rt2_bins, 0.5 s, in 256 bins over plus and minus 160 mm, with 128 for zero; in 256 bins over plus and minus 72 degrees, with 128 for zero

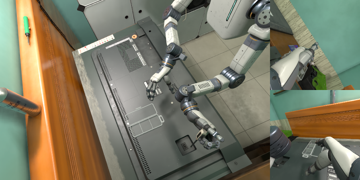R 483 190 178, 18 73 -66, 97 -3 23, 96, tips 15 -12 123, 21 106 124, 4 106 125, -13 107 122, -28 104 102. L 478 469 305, 69 72 9, 72 -70 1, 0, tips 64 -95 80, 22 -59 89, 5 -60 93, -12 -56 88, -29 -52 76. Camera 620 459 917, -3 -43 -90, -92 37 -15

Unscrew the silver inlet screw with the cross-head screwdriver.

0 128 128 128 128 128 128 0 128 128 128 128 128 128 128 128 128 128 128 128 128 128 128 131 116 127 126 128 66 255 128 128 128 128 128 128 128 128 128 128 128 128 128 129 128
